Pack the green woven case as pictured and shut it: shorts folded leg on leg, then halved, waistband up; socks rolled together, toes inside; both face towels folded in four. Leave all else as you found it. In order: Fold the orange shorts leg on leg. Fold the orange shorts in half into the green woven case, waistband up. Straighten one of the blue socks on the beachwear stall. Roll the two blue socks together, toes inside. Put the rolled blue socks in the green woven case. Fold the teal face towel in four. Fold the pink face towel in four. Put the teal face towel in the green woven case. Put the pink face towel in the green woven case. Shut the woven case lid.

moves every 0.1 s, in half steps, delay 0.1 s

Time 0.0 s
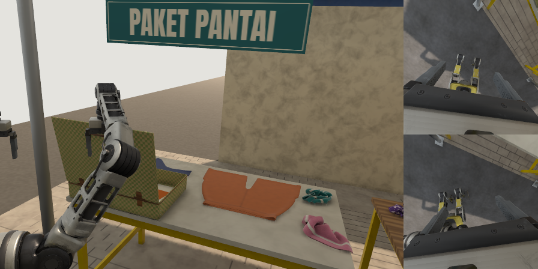C516 R422591484500600500597500524110e448570426 L326598478500600500597500524110e296566417

hold
B500500503
B500500510
B500500519
B500500529
R498500500 L498500500 B500500539
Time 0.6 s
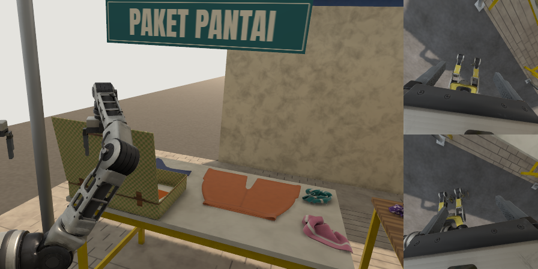C516 R418591486500600500596500528110e447570428 L323598477500600500596500528110e295566415

B500500548
R498500502 B500500555
B500500562
B500500568
R498500500 B500500573
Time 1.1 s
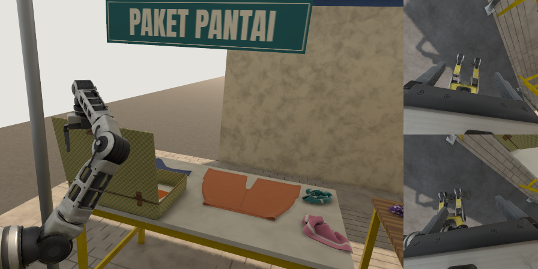C516 R395591496500600500588500547110e436570444 L304598468500600500588500547110e290566403

L498500498 B500500577
B500500580
B500500581
B500500581
B500500580
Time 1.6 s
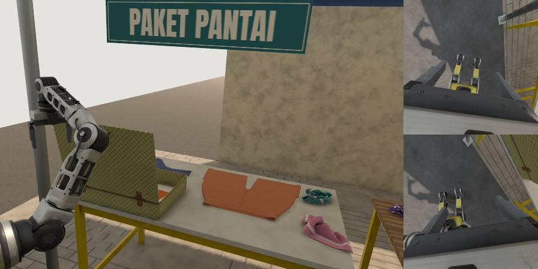C516 R361591502500600500571500570110e415570464 L282598448500600500571500570110e287566382

B500500578
B500500574
B500500570
B500500564
B500500557
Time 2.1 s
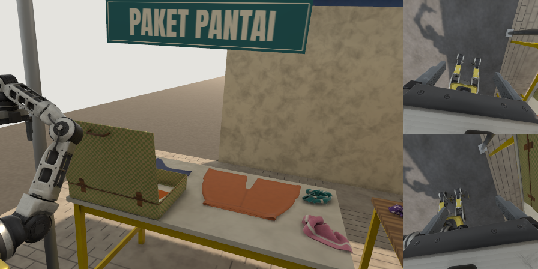C516 R327591498500600500549500587110e390570477 L266598424500600500549500587110e290566362

R502500500 B500500550
L502500502 B500500542
B500500533
B500500523
R502500502 L500500502 B500500513
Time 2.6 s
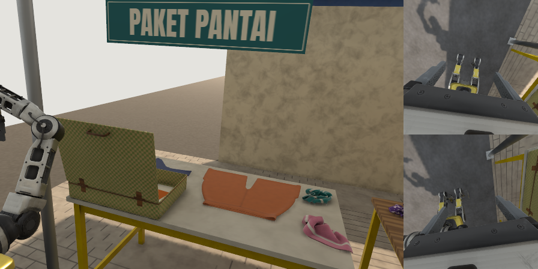C516 R309591491500600500534500594110e373570481 L261598409500600500534500594110e295566350

B501500504
B506500500
B514500499
B523500500
B532500500
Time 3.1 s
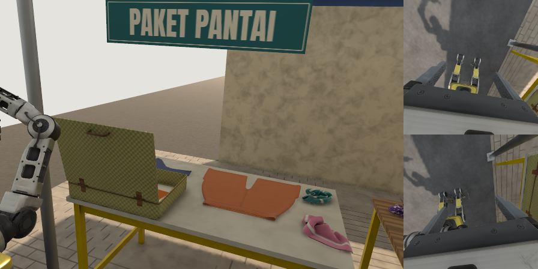C516 R305591492500600500533500594110e369570482 L257597409500600500533500594110e293566350

B539500500
B546500500
B552500500
B558500500
B562500500
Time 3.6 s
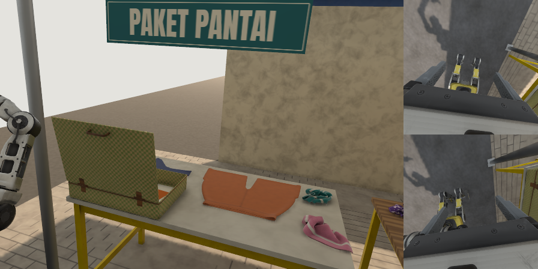C516 R282591500500600500533500594110e348570489 L235598417500600500533500594110e273566357

B566500500
R500500500 B569500500
B570500500
B571500500
B570500500
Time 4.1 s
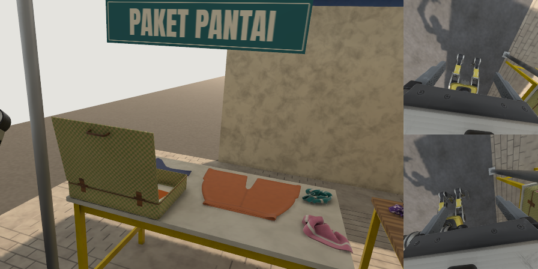C516 R247591512500600500533500594110e314570501 L200598429500600500533500594110e239566369

B569500500
B566500500
B563500500
B559500500
B553500500
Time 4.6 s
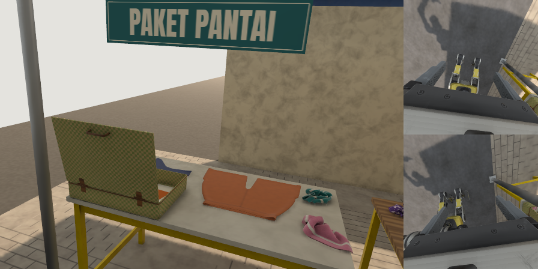C516 R213591524500600500533500594110e279570513 L166598441500600500533500594110e204566381

B547500500
B540500500
B533500500
B524500500
B516500500
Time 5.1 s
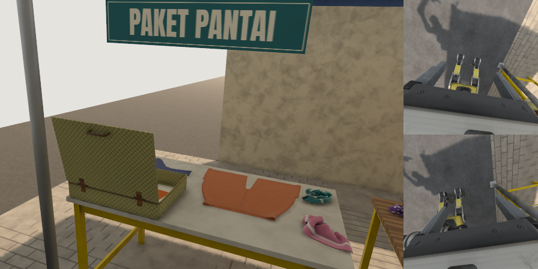C516 R192591531500600500533500594110e256570521 L144598448500600500533500594110e181566389

B508500500
B504500499
B504500496
B509500493
B514500489
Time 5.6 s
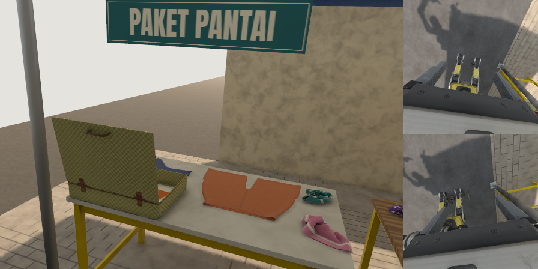C516 R190591533500600500534500594110e252570523 L141598450500600500534500594110e176566391

B519500485
B523500481
B528500478
L500500502 B532499475
B536499472
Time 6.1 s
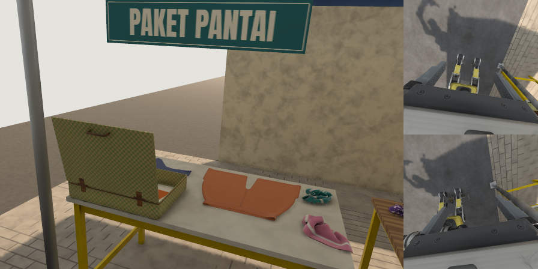C516 R186591540500600500540500592110e248570525 L132598461500600500540500592110e164566399

B539499469
R502500500 B543499465
B547498462
B550498460
B553498457
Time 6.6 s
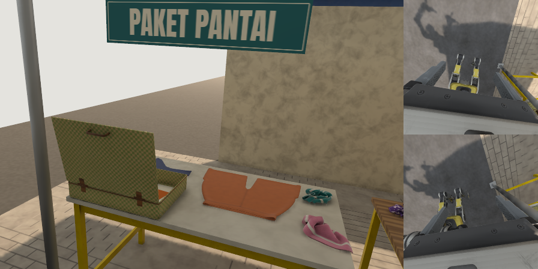C516 R180591555500600500551500586110e240570532 L116597484500600500551500586110e142566417

B557498454
B560497452
B562497450
B565497448
B567497446
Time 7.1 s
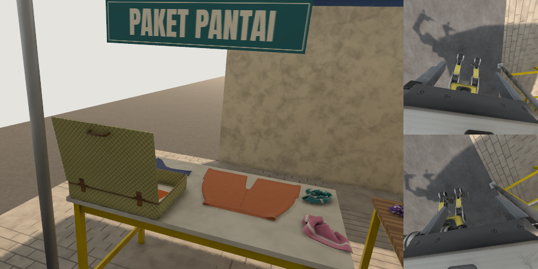C516 R175591577500600500566500575110e231570543 L100598518500600500566500575110e114566447

L500502502 B569496444
B571496443
L502500502 B572496442
B573496441
B574496440
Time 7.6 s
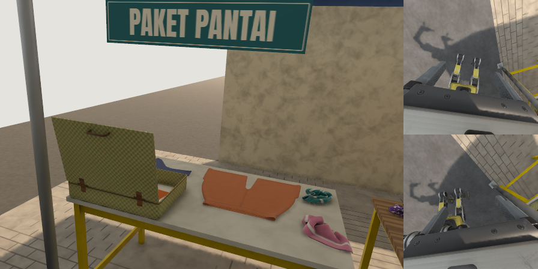C516 R175591603500600500580500560110e222570558 L089598562500600500580500560110e087566489

B576496439
B576496439
B576496439
R502500500 B576496439
B575495439
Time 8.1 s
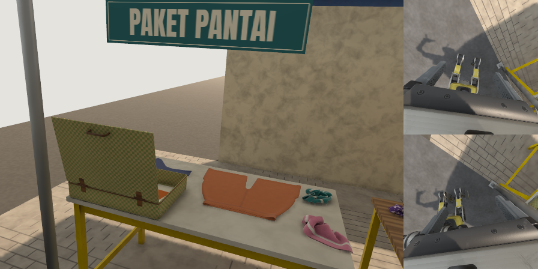C516 R180591631500600500592500540110e216570576 L087598610500600500592500540110e069566539

B575495439
B574496440
B573497441
B571496443
B570496444
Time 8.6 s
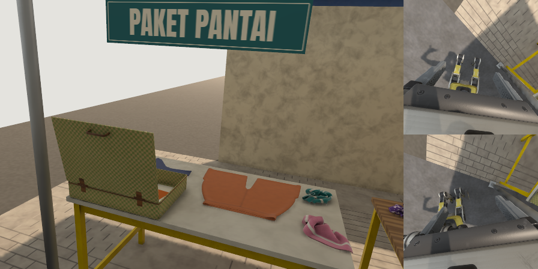C516 R192591656500600500598500518110e215570595 L097598657500600500598500518110e063566592

B568497445
B566497447
B563497449
B560497451
B558498453
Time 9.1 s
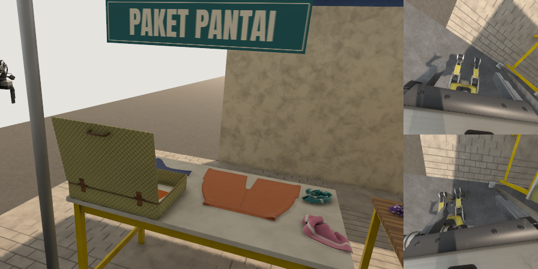C516 R207591676500600500600500498110e217570612 L114598696500600500600500498110e068566640

B555498456
B552498459
B548498461
B544499464
R500500500 B541499467
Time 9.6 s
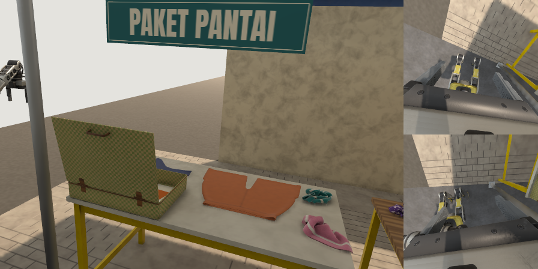C516 R222591690500600500598500483110e222570625 L133598724500600500598500483110e079566677

B537499470
L500500500 B533499473
B529499477
B525500481
R498500500 L498500500 B520500484
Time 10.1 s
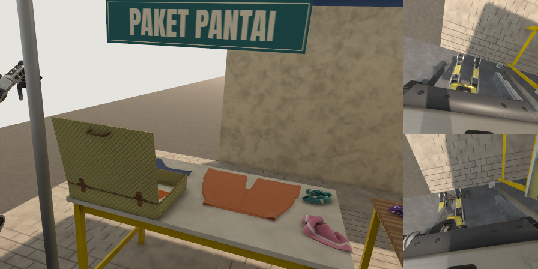C516 R232591697500600500596500473110e226570633 L147598740500600500596500473110e090566700

B515500487
B511500491
B507500494
hold
R500500500
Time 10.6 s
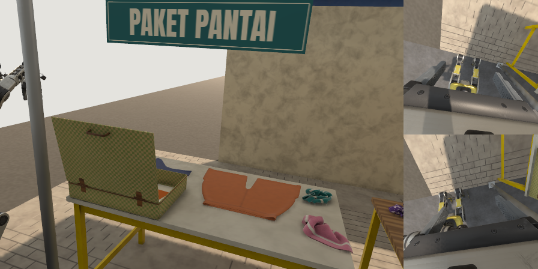C516 R236591699500600500595500469110e227570636 L152598746500600500595500469110e094566709

hold
hold
hold
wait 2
B501500500
B505500500
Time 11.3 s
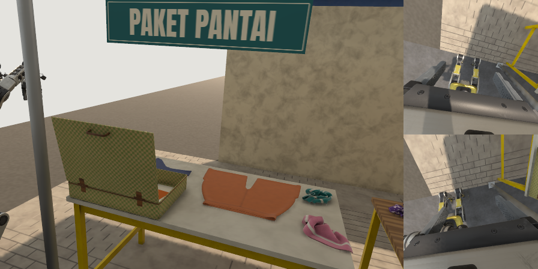C516 R236591699500600500595500469110e227570636 L152598745500600500595500469110e094566709

B510500500
B515500500
B520500500
B525500500
B530500500
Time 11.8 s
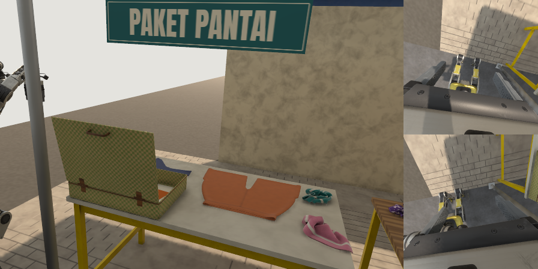C516 R238591705500600500595500469110e229570642 L154598751500600500595500469110e096566715

B534500500
B538500500
B543500500
B547500500
B551500500
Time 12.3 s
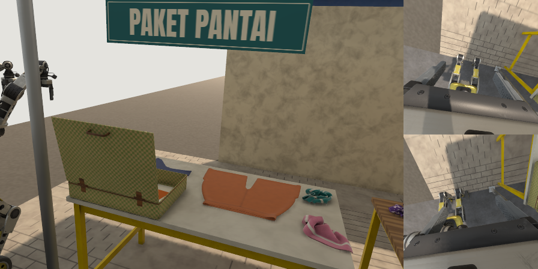C516 R244591723500600500595500469110e235570660 L160598769500600500595500469110e102566733

B554500500
B557500501
B561500501
B564500500
B566500500
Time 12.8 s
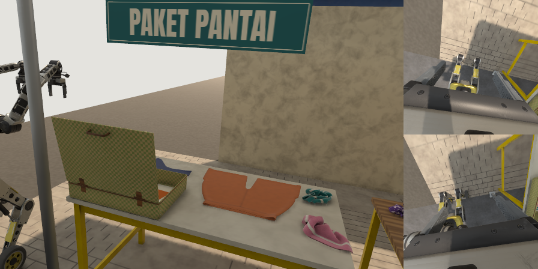C516 R253591752500600500595500469110e245570689 L169598798500600500595500469110e111566761

B568500500
B570500500
B572500500
B574500500
B575500500
